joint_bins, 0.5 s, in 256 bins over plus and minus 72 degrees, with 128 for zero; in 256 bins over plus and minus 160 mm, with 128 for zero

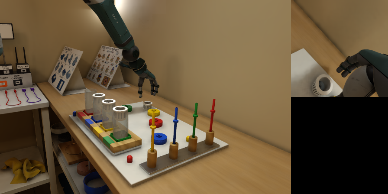R joints -7 73 72 -1 0, 738 94 102, -1 0 -100, 99 12 -1, 63, tips 15 8 125, 21 86 126, 4 86 126. Torso joints 829. Base. Camera 137 -797 418, 53 80 -30, 84 -55 2

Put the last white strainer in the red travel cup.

127 132 122 131 128 170 128 128 128 128 128 128 128 128 128 128 128 128 128
